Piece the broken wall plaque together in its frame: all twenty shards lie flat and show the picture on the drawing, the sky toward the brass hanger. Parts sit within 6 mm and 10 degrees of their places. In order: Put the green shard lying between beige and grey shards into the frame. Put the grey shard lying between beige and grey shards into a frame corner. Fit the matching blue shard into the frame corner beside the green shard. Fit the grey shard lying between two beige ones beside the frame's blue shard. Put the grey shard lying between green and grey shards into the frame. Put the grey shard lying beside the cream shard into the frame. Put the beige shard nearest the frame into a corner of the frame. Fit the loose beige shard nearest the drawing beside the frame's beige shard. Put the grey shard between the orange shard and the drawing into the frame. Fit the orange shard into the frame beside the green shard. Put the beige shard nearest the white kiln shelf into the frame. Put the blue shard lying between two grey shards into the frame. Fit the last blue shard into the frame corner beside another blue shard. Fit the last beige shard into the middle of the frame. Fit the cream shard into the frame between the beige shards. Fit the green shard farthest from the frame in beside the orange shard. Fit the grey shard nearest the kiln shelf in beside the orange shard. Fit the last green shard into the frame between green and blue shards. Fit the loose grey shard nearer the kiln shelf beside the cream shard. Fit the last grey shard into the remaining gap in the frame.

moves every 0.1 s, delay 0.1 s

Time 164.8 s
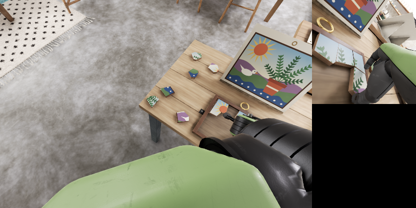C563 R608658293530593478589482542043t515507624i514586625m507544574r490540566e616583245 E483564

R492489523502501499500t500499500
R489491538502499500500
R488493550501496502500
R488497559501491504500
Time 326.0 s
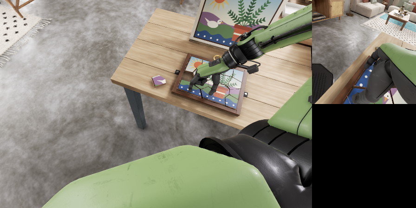C563 R546630331491594467402497518044t515507625i515587625m507544574r490540566e598526314 E483564

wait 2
R500500500
B501500504
B505500516
B510500534
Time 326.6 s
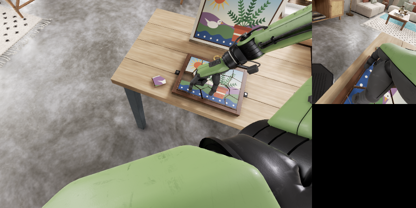C563 R546630331491594467402497518044t515507625i515587625m507544574r490540566e598526314 E483564

B515501551
R498500502 B518501563
B520501568
B520501568
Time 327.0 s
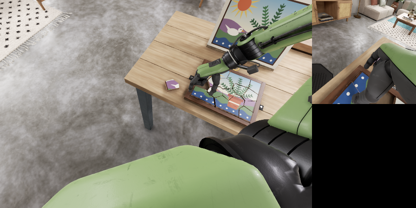C563 R546630331491594467402497518044t515507625i515587625m507544574r490540566e598526313 E483564

B520501566
B517501557
B513501543
B508500525
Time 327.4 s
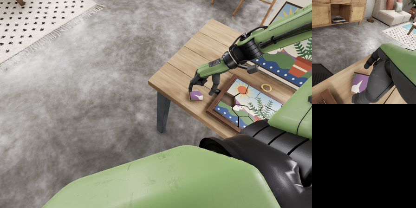C564 R546630331491594467402497518044t515507625i515587625m507544574r490540566e598526313 E483564

hold
R501500498
hold
hold
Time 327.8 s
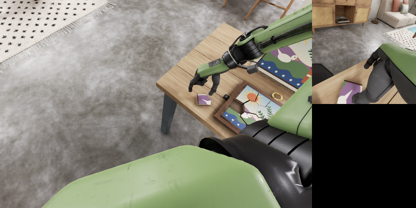C563 R546630331491594467402497518044t515507625i515587625m507544574r490540566e598526314 E483564

hold
R503504497499500500500
R508509492497500501500
R512514488496500501500
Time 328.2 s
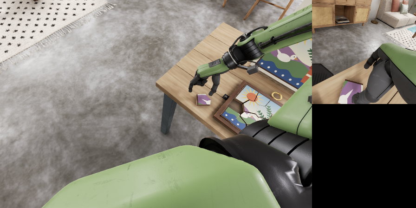C563 R546630330491594467402497518044t515507625i515587625m507544574r490540566e599526314 E483564

R513515488497501501500
R508513492499501499500
R502509496501501498500t500503500i500496500
R499506499502501497500t500504500i500495500
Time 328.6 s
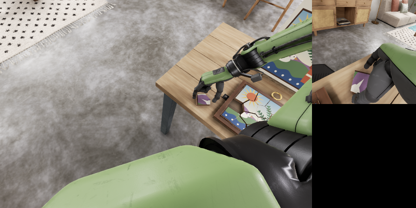C563 R551636326490592463402497519044t515507625i515587625m507544574r490540566e601531312 E483564

R499505500502501498500
Rt500503500i500495500
R500501500501500500500t500503500i500495500
Rt500503500i500495500
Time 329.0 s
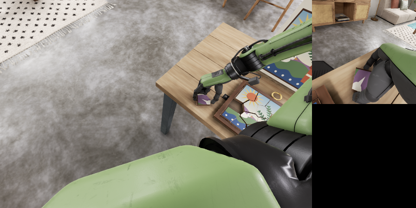C563 R551638325492594466402499520038t515510625i515582625m507544574r490540566e601532313 E483564

Rt500499500i500499500
Rt500504500i500495500r500500499
Rt501509499i501491499m500500497r500500497
Rt501512499i501489499
Rm500500497r500500497
